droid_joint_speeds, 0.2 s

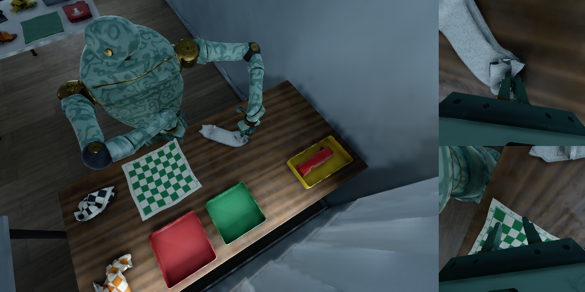R joints 108 3 -108 119 -117 84 -43, 308 30 98, -1 1 -100, 71 70 0, 44. L joints 71 76 -82 107 108 -78 49, 425 375 22, 0 -19 -98, 4 98 -19, 8. Torso joints 256. Base. Camera 814 -3 1005, -37 21 -91, 50 87 0

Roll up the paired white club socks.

[0.00, 0.00, 0.00, 0.00, 0.00, 0.00, 0.00, 0.61, 0.00, 0.00, 0.00, 0.00, 0.00, 0.00, 0.00, 0.94, 0.000, 0.000, 0.000, 0.00]
